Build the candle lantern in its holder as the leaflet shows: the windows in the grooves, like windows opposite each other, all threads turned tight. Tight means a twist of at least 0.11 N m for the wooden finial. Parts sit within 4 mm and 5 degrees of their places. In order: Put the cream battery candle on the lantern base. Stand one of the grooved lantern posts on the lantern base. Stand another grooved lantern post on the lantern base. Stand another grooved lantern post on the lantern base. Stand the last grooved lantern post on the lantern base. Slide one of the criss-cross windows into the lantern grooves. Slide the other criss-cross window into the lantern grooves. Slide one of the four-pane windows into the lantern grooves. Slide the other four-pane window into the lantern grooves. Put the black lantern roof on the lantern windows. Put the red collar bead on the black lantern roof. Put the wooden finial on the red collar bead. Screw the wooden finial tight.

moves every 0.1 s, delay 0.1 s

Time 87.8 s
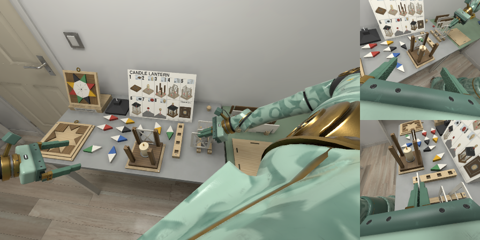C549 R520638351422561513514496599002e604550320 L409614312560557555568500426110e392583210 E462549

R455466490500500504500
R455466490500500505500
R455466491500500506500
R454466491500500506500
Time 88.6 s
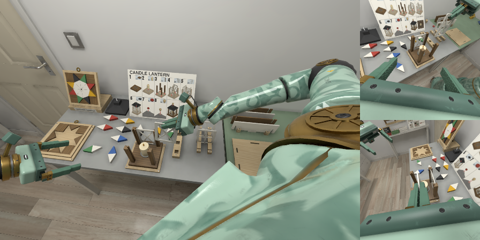C549 R480611343415551513514498599002e594551330 L409614312560557555568500426110e392583210 E462549

R451489489499500497500e458512521
R453495489498499495500e454509520
R459499490498499494500e454505517
R466501491499499493500
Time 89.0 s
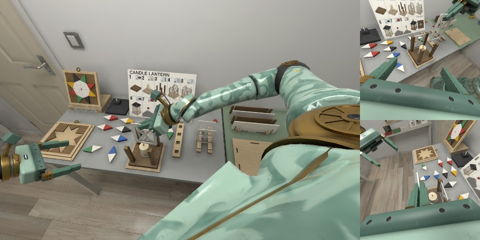C549 R459607338417555511513500599002e577556338 L409614312560557555568500426110e392583210 E462549

R475505494500500494500
R483507496499500496500
R492505497499500498500
hold
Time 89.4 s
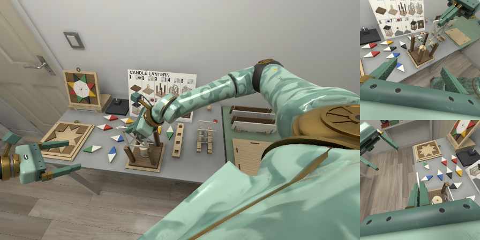C549 R450609336422561510513500599002e562557343 L409614312560557555568500426110e392583210 E462549

hold
hold
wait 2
R500501500
R500503499501501500500
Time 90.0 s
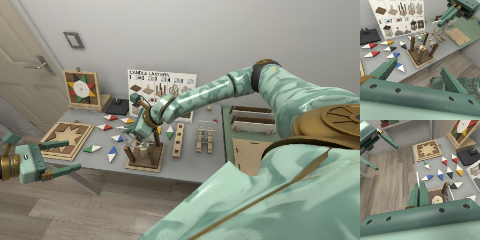C549 R449609335422562510513500599002e561557343 L409614312560557555568500426110e392583210 E462549

R500504499
R500503499
R500503500
R500503500
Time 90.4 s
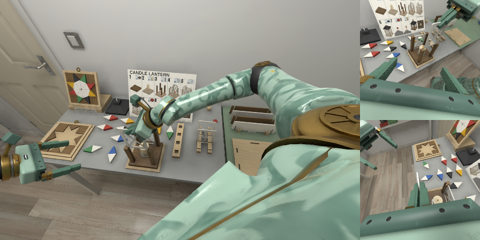C549 R449611335422562511514500599002e561559342 L409614312560557555568500426110e392583210 E462549

R501502499
R501502499
R500502500
R500502500
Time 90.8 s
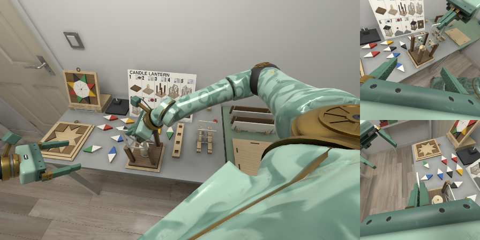C549 R449612335422562511514500599002e561559342 L409614312560557555568500426110e392583210 E462549

R500503499
R500504499
R500503500
hold
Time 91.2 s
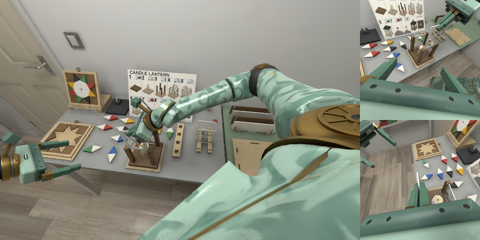C549 R449614335422562511514499599002e561560342 L409614312560557555568500426110e392583210 E462549

hold
hold
R500509499
R500519499
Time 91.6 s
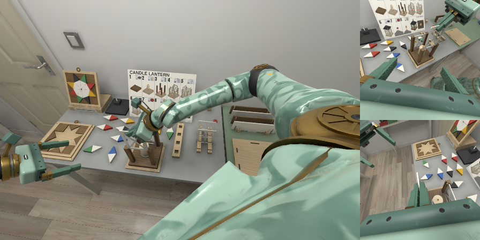C549 R449614336422562511514499599002e561560342 L409614312560557555568500426110e392583210 E462549

R501528499500500501500
R501532499
R500535499
R500536499
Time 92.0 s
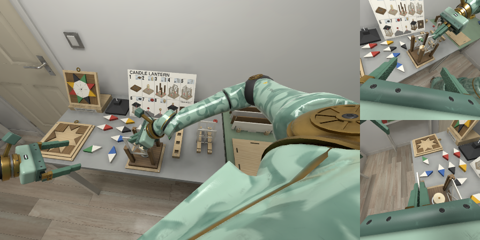C549 R449627335422561511514500599002e560567339 L409614312560557555568500426110e392583210 E462549

R501534499
R501529499
R500523500
R500518500
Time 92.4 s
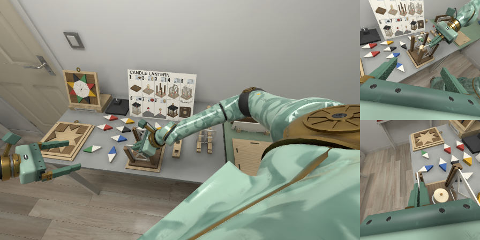C549 R449641335422561511514500599002e557575335 L409614312560557555568500426110e392583210 E462549

R500513499
R500509499
hold
hold
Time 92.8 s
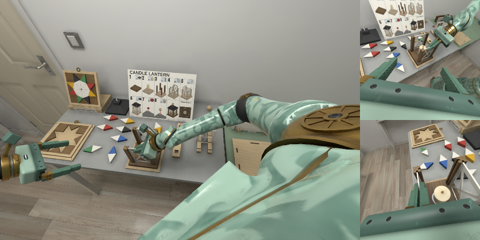C549 R449646335422561511514500599002e556579333 L409614312560557555568500426110e392583210 E462549

R501500500
hold
R501500500500500500526
hold
R500500500
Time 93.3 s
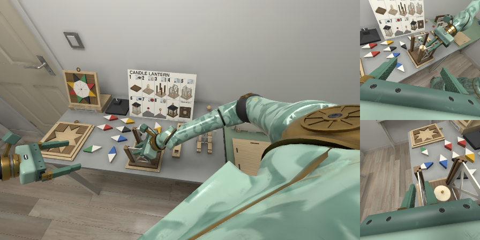C549 R449646335422561511514500599028e556579333 L409614312560557555568500426110e392583210 E462549

hold
hold
hold
R500497500
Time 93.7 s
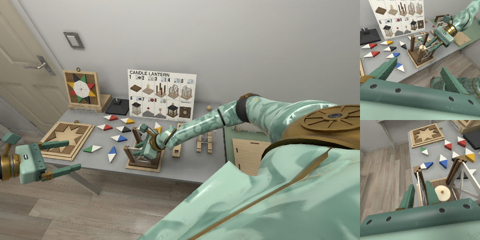C549 R449646335422561511514500599028e556579333 L409614312560557555568500426110e392583210 E462549

R500486500
R502475500
R507469502499501500500
R514469505499502500500
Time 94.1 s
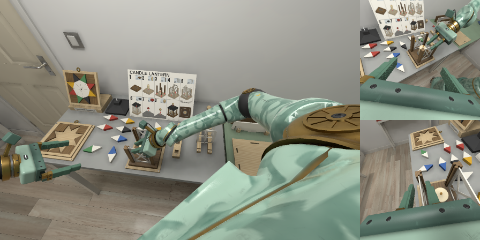C549 R450639335422561511514500599028e558576335 L409614312560557555568500426110e392583210 E462549

R530480511499504499500
R544493516499506499500
R552499519499506500500
R552500520501505501500
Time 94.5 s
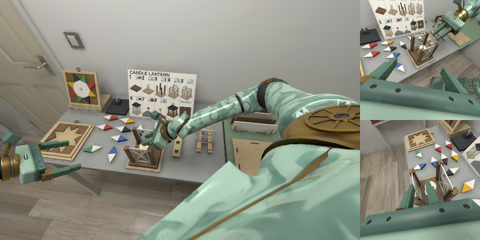C549 R464632341423562516521501598028e569568336 L409614312560557555568500426110e392583210 E462549

R552500520502503502500
R551499519503501504500
R552499519503500504500
R552500519504499504500
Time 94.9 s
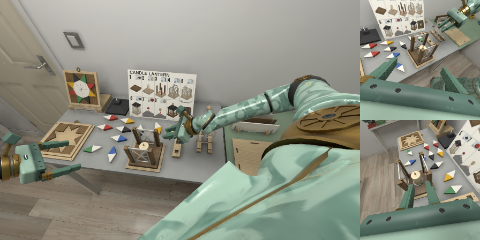C549 R486632349422558521524499597028e588562330 L409614312560557555568500426110e392583210 E462549

R551500518503497503500
R551501518503496502500
R550500518502496500500e520486485
R551501518500496498500e513479494
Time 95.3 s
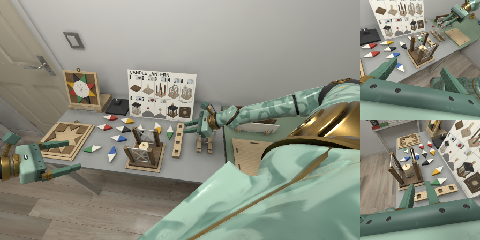C549 R508632357419555519520495598028e602558320 L409614312560557555568500426110e392583210 E462549

R548501518499496497500e506477501
R546504515498496496500
R537511512498497497500
R527519508499498497500
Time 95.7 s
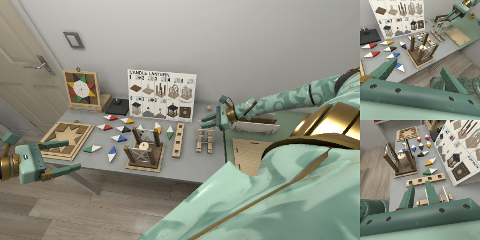C549 R528633364421559513514496599028e606548319 L409614312560557555568500426110e392583210 E462549

R514522504499499498500
R504521501
R500514499
hold
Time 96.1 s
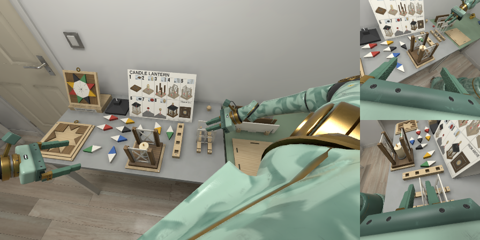C549 R533642365422561511512497599028e605555318 L409614311560557555568500426110e392583210 E462549

hold
hold
hold
R496509501501500500500
R493518502502500499500
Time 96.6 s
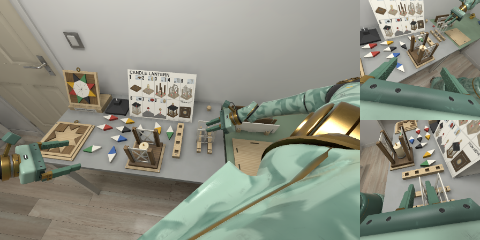C549 R533643365422561512512497599028e604556318 L409614312560557555568500426110e392583210 E462549

R494521502
R498518501501501500500
R500510500
hold
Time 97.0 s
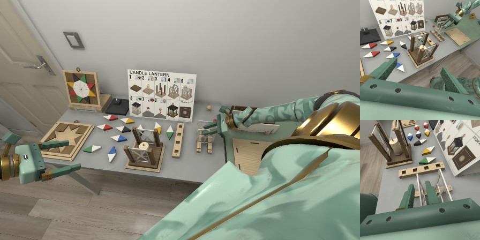C549 R531651366422561513513495599028e602564317 L409614311560557555568500426110e392583210 E462549

R500500499
hold
R500500500500500500472
hold
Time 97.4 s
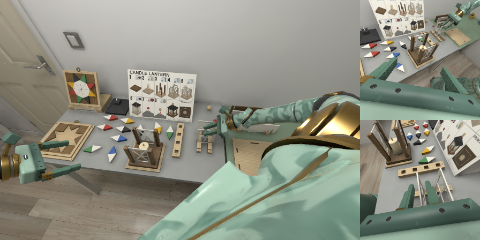C549 R531651366422561514513495599028e601565317 L409614312560557555568500426110e392583210 E462549

hold
hold
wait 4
R500497500
R499488499
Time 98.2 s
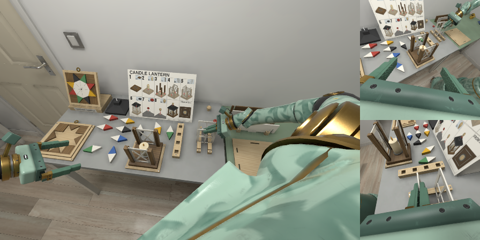C549 R531651366422561513513495599002e601565317 L409614312560557555568500426110e392583210 E462549

R497477499500502500500
R485469497500507500500
R472467496500513500500
R464466496500516500500
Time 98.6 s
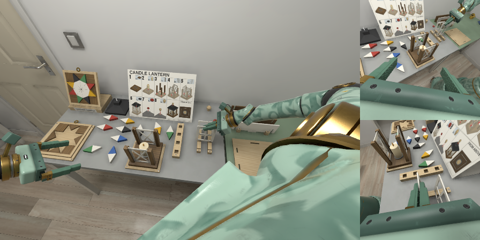C549 R528643366423561517518495598002e604557318 L409614312560557555568500426110e392583210 E462549

R462466497499517501500
R462466497499518501500
R463467497500518500500
R463467496500518500500
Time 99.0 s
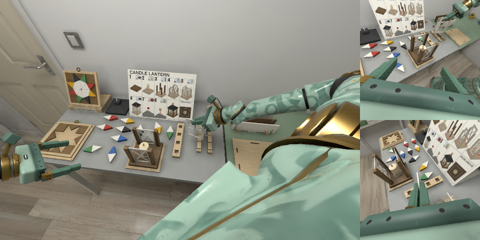C549 R513629364429561535542497591002e604551320 L409614312560557555568500426110e392583210 E462549

R463467495500518500500
R464470495500518500500
R464474496500518500500e471546504
R464480496500518500500
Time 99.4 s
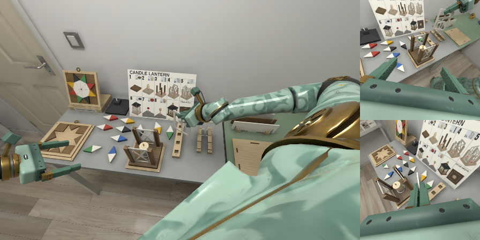C549 R497615362440561552564498577002e598560323 L409614312560557555568500426110e392583210 E462549

R464485496500518500500
R464490496501518500500
R464494496501519500500
R465497496501519500500
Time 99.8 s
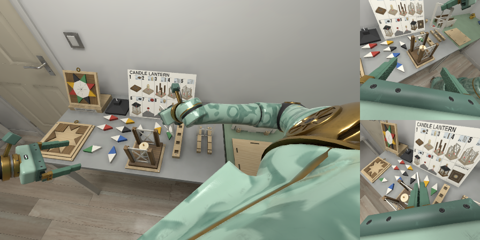C549 R482609360455561565582499558002e579582323 L409614312560557555568500426110e392583210 E462549

R465499495501519500500
R465500495500519500500
R465500494500519500500
R465500494501519500500
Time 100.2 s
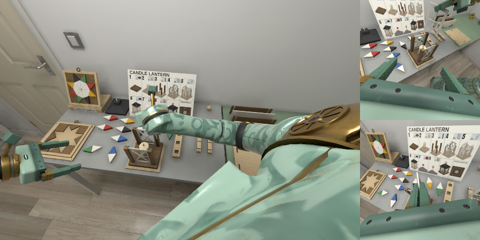C549 R467608358474561575594500533002e550597317 L409614312560557555568500426110e392583210 E462549

R466500494501518500500
R468500494500517500500
R471501494500516500500
R475501495500514500500
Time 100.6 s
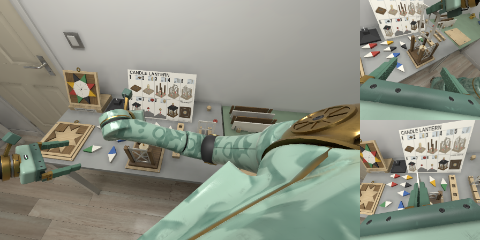C549 R452607355494562579600500508002e523599307 L409614312560557555568500426110e392583210 E462549

R479502495501511500500
R484505496501508500500
R490508497500506500500
R495505499
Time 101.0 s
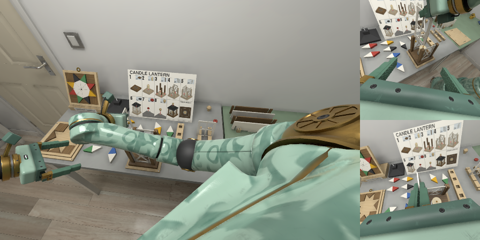C549 R443608353508561579600500491002e508595301 L409614312560557555568500426110e392583210 E462549

hold
hold
hold
hold
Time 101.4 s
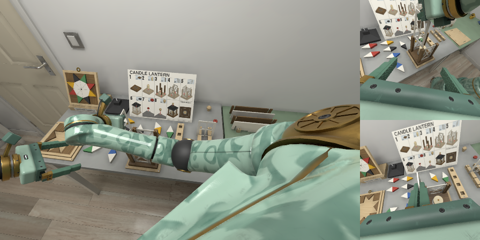C549 R441610353509562578599500488002e506594300 L409614312560557555568500426110e392583210 E462549

R501501500
R502502501500501500500
R504503501500502500500
R505503501
R504503501501501500500
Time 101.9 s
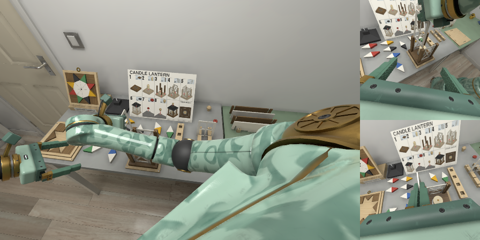C549 R442611353511562578599500487002e506594300 L409614312560557555568500426110e392583210 E462549

R502503500
R500503500
R500502500
R500502500
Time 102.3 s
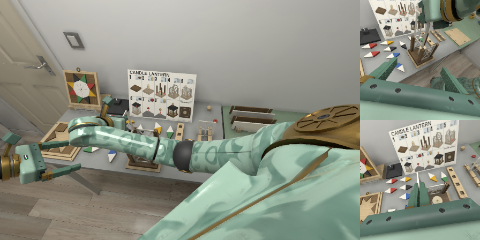C549 R443612354511561578599500486002e507595300 L409614312560557555568500426110e392583210 E462549

R500503499
R500504500
R500505500
R500500500499500500500
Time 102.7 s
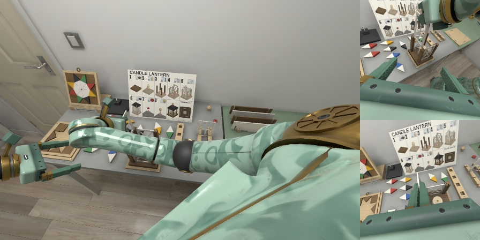C549 R442612354511560579599500486002e506595300 L409614312560557555568500426110e392583211 E462549

hold
hold
hold
hold
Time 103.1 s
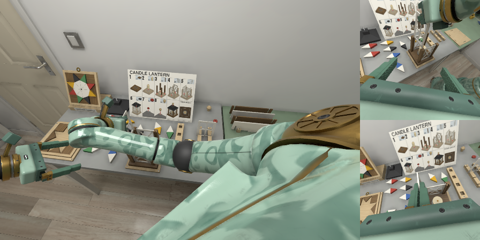C549 R442612353512560579599500486002e506595300 L409614312560557555568500426110e392583210 E462549

hold
R501500500499500501500
R501499500498500501500
R500498501498500501500
R500499501499500501500
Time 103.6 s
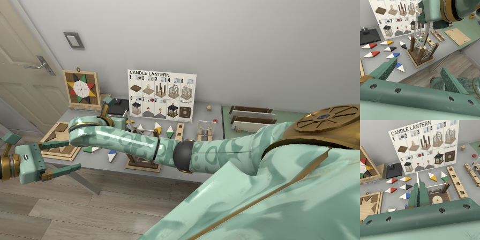C549 R443612353511562578599501486002e507595300 L409614312560557555568500426110e392583210 E462549

R500500500
hold
R500501499
R500502500
